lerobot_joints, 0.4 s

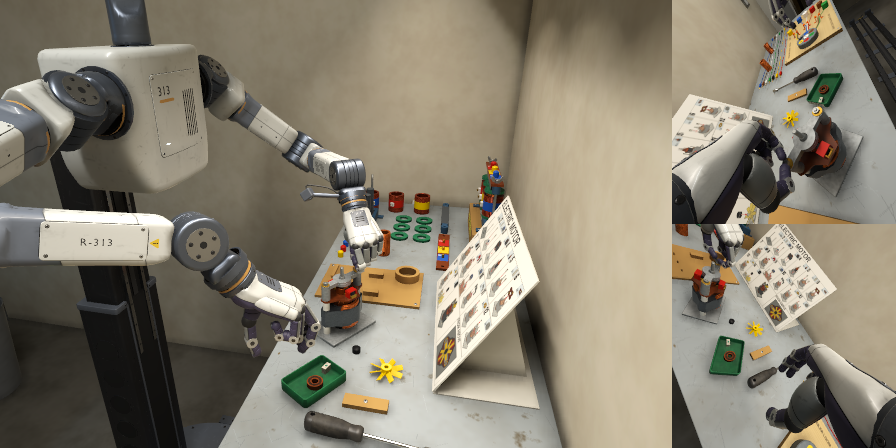R joints 40 81 -63 123 60 -41 19, 440 -305 195, -2 -2 -100, 87 50 -3, 54, tips 15 12 124, 24 82 126, 6 81 126, -10 40 66, -21 39 59. L joints 39 36 -59 106 51 -59 -7, 494 64 135, 6 4 -100, -47 88 1, 0, tips 18 -35 106, 19 -56 107, 6 -43 65, -10 -40 58, -21 -40 53. Torso joints 906. Base. Camera 668 -846 644, -22 89 -39, 97 24 -1
{"right_j1.pos": 40.4, "right_j2.pos": 81.5, "right_j3.pos": -63.0, "right_j4.pos": 123.2, "right_j5.pos": 60.2, "right_j6.pos": -41.3, "right_j7.pos": 18.7, "right_grip.pos": 57, "right_thumb_x.pos": 15.2, "right_thumb_y.pos": 12.2, "right_thumb_z.pos": 124.4, "right_index_x.pos": 23.9, "right_index_y.pos": 81.7, "right_index_z.pos": 125.7, "right_middle_x.pos": 5.8, "right_middle_y.pos": 81.5, "right_middle_z.pos": 125.8, "right_ring_x.pos": -9.8, "right_ring_y.pos": 40.3, "right_ring_z.pos": 65.8, "right_little_x.pos": -21.3, "right_little_y.pos": 39.0, "right_little_z.pos": 59.5, "left_j1.pos": 39.2, "left_j2.pos": 36.4, "left_j3.pos": -59.4, "left_j4.pos": 105.9, "left_j5.pos": 51.4, "left_j6.pos": -59.1, "left_j7.pos": -6.8, "left_grip.pos": 0, "left_thumb_x.pos": 17.6, "left_thumb_y.pos": -35.4, "left_thumb_z.pos": 106.0, "left_index_x.pos": 19.2, "left_index_y.pos": -56.0, "left_index_z.pos": 107.3, "left_middle_x.pos": 6.2, "left_middle_y.pos": -43.5, "left_middle_z.pos": 65.1, "left_ring_x.pos": -9.7, "left_ring_y.pos": -40.3, "left_ring_z.pos": 58.4, "left_little_x.pos": -21.5, "left_little_y.pos": -40.2, "left_little_z.pos": 53.0, "t1.pos": 906.0, "forward.pos": 0.0, "left.pos": 0.0, "turn_left.pos": 0.0}

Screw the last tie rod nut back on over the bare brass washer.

{"right_j1.pos": 40.4, "right_j2.pos": 81.4, "right_j3.pos": -62.9, "right_j4.pos": 123.3, "right_j5.pos": 60.1, "right_j6.pos": -41.6, "right_j7.pos": 18.8, "right_grip.pos": 56, "right_thumb_x.pos": 15.1, "right_thumb_y.pos": 12.5, "right_thumb_z.pos": 124.4, "right_index_x.pos": 23.8, "right_index_y.pos": 82.3, "right_index_z.pos": 125.7, "right_middle_x.pos": 5.8, "right_middle_y.pos": 81.9, "right_middle_z.pos": 125.8, "right_ring_x.pos": -9.9, "right_ring_y.pos": 40.3, "right_ring_z.pos": 65.8, "right_little_x.pos": -20.9, "right_little_y.pos": 39.1, "right_little_z.pos": 58.9, "left_j1.pos": 48.2, "left_j2.pos": 32.6, "left_j3.pos": -63.1, "left_j4.pos": 90.3, "left_j5.pos": 85.4, "left_j6.pos": -68.0, "left_j7.pos": -61.6, "left_grip.pos": 0, "left_thumb_x.pos": 17.9, "left_thumb_y.pos": -42.0, "left_thumb_z.pos": 103.0, "left_index_x.pos": 20.0, "left_index_y.pos": -48.8, "left_index_z.pos": 104.4, "left_middle_x.pos": 6.2, "left_middle_y.pos": -45.2, "left_middle_z.pos": 63.1, "left_ring_x.pos": -10.6, "left_ring_y.pos": -41.9, "left_ring_z.pos": 56.2, "left_little_x.pos": -21.7, "left_little_y.pos": -41.9, "left_little_z.pos": 50.9, "t1.pos": 905.5, "forward.pos": 0.0, "left.pos": 0.0, "turn_left.pos": 0.0}
